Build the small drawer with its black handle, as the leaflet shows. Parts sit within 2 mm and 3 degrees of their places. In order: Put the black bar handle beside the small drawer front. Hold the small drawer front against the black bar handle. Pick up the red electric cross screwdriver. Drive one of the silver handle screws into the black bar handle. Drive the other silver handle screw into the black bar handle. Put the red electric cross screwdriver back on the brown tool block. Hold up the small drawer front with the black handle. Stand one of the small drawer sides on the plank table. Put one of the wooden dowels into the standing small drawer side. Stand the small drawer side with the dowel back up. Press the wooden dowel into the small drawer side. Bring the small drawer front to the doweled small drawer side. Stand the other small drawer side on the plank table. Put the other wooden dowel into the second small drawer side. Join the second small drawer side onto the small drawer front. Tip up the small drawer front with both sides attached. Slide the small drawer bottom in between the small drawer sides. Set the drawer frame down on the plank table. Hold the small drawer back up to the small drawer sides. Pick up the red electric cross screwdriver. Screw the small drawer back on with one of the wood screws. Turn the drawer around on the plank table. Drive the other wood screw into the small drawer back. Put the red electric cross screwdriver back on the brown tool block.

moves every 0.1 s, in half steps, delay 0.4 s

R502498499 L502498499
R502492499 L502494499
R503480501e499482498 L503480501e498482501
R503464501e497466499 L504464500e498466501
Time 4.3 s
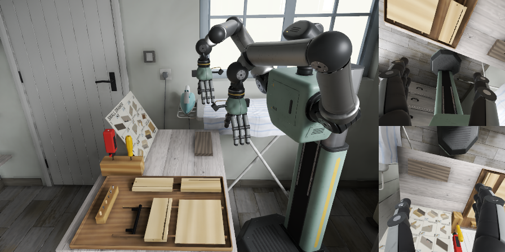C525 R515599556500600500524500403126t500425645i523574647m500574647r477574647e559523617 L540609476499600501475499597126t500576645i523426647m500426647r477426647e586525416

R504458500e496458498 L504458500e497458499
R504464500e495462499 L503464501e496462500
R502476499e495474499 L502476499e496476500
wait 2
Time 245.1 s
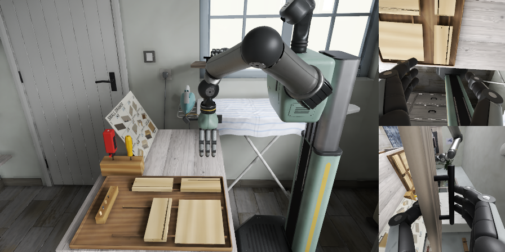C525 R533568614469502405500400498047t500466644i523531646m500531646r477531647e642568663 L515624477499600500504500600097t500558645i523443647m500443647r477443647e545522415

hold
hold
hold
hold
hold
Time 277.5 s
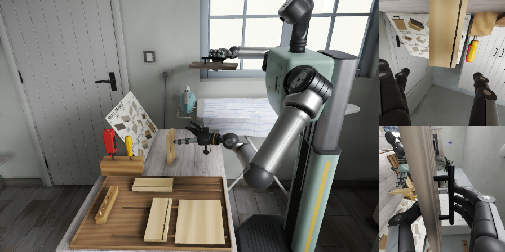C525 R532569614470502405500400498047t500466645i523531646m500531646r477531646e640568664 L487638528406501534466501406126t500576645i523399630m500426647r477398629e556630431

L492500486514496492500t500495500m500505500e526518496
L488500479523492488500t500492500m500508500e536522494
L485502472528490485500t500490500m500509500e530516496
L482502471529490482500t500489500m500510500e516506495
L482502471529490482500t500491500m500510500e507502496
L481502469530488484500t500493499m500511499e502500496
L482502471530488484500t500494499m500511499
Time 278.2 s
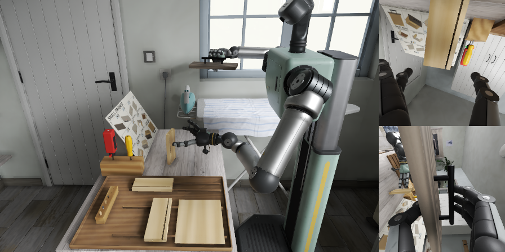C525 R532568614470502405500400498047t500466645i523531646m500531646r477531646e640568664 L484639524404504529473519406115t500568645i523399630m500435647r477398629e562634430

L482502471530488484500t500494500m500511500
L482504471531486486500t500493500m500511500
L480502470529484487500t500492500m500511500
L481502472529486487500t500491500m500511500
L482502471529486487500t500491500m500511500
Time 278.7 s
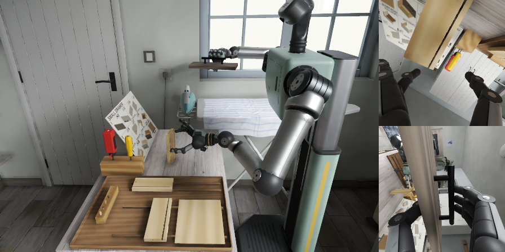C525 R532569614470502405500400498047t500466645i523531646m500531646r477531646e640568664 L479640516403512521488549413087t500557645i523399630m500451646r477398629e564634428

L482502471529484487500t500491500m500512500
L482502471531484489500t500491500m500512500e497496499
L482502471531484489500t500491500m500512500
L480502470531484489500t500491500m500505500
L482504471530482491500t500490500m500505500
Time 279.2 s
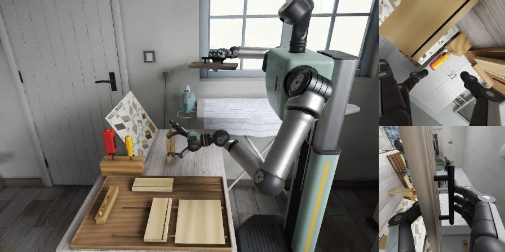C525 R532568614470502405500400498047t500466645i523531646m500531646r477531646e640568664 L473641508403520511507572431060t500545645i523399630m500468646r477398629e565634428

L482502471530482491500t500489500
L481502472530482491500t500488500m500503500
L480502470530482491500t500497500
L482504471530480491500t500491497i500501500m500515495r500501501
L482502471531480493500t500498499i500499499m500501500r500500501
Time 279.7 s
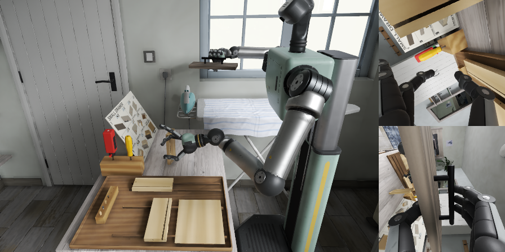C525 R532569614470502405500400498047t500466645i523531646m500531646r477531646e640568664 L467643500404527503523587457035t500532645i523399630m500479647r477398629e565634429

L482502471529480494500t500495500i500498498m500497501e497504507
L482502471527480495500t500494499i500497497m500504499r500501501e495504510
L480502470530478496500t500486495i500501500m500520491r500505505e498506515
L480502470530478496500t500500501i500497497m500497501r500500499
L481502469527478495500t500503502i500498498r500498498
